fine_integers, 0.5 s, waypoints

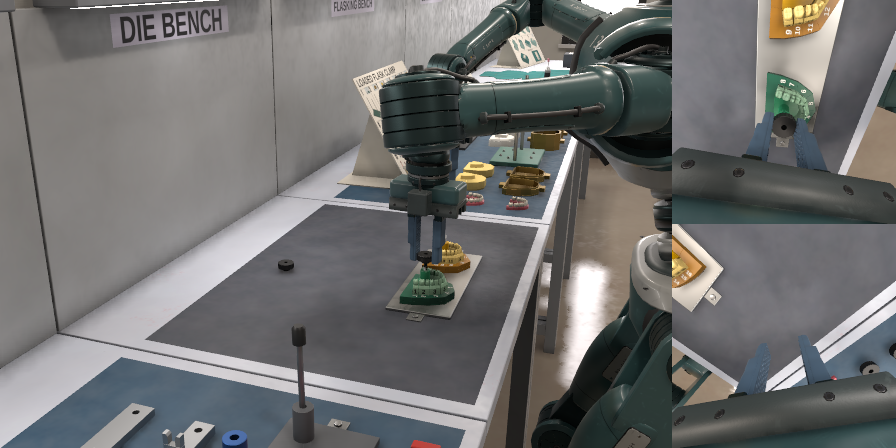R 399 -194 976, 0 0 -100, 86 -52 0, 36. L 347 139 937, 0 0 -100, -99 12 0, 26. Base. Camera 100 1180 1355, 34 -88 -33, -93 -36 -1
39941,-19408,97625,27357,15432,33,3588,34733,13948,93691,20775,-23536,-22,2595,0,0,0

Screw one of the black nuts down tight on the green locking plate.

39936,-19413,97603,27357,15432,29,3588,34735,13968,92778,20784,-23510,27,0,4,-9,-1
